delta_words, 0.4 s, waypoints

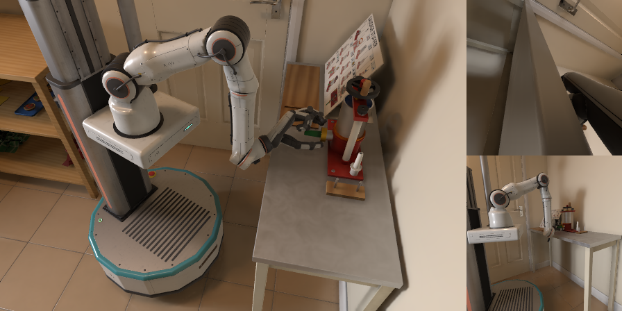R 303 794 889, 99 11 -12, 16 -48 86, 65, tips 21 23 177, 33 109 178, 9 110 178, -14 57 94, -30 55 84. Base. Camera 1594, -1 71 70, 100 1 0

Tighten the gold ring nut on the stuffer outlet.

R left 64 up 7 away 12 tipaway 0 open 1t500499500i500500500m500500500r500500500l500500500 B500500500
